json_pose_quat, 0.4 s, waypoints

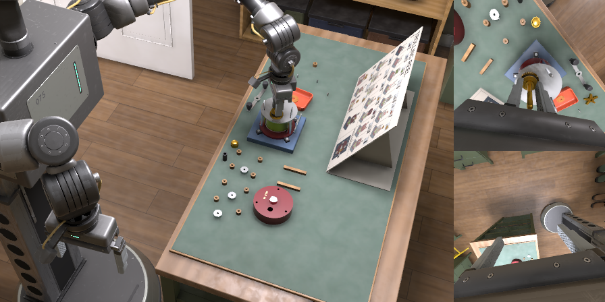R 441 -371 458, 0 0 -100, -99 -10 0, 110. L 553 430 145, 0 0 -100, -53 85 0, 26. Base. Camera 868 -813 1418, -23 61 -76, 93 37 2
{"right": {"position": [0.441, -0.371, 0.458], "rotation": [0.001, 0.743, -0.669, 0.001], "gripper": 0.110}, "left": {"position": [0.553, 0.430, 0.145], "rotation": [0.000, -0.275, 0.961, 0.001], "gripper": 0.026}, "base": [0.000, 0.000, 0.000]}

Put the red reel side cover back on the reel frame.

{"right": {"position": [0.440, -0.371, 0.458]}, "left": {"position": [0.554, 0.424, 0.235], "rotation": [0.001, -0.289, 0.957, 0.000]}}
